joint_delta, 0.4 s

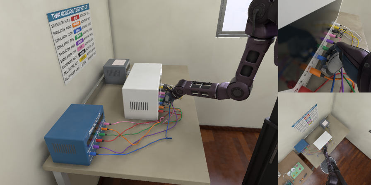R joints -2 1 57 81 -16 -46 83, 261 -521 41, 52 -12 -85, -48 -86 -17, 1, tips 15 29 90, 16 48 92, 6 37 56, -8 33 51, -18 33 46. Torso joints 889. Base. Camera 716 310 666, -31 -81 -49, -93 37 -4

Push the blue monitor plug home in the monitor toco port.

R508504498495496497500499t501509496i502490495m500500496r500501497l500501497 B500500500
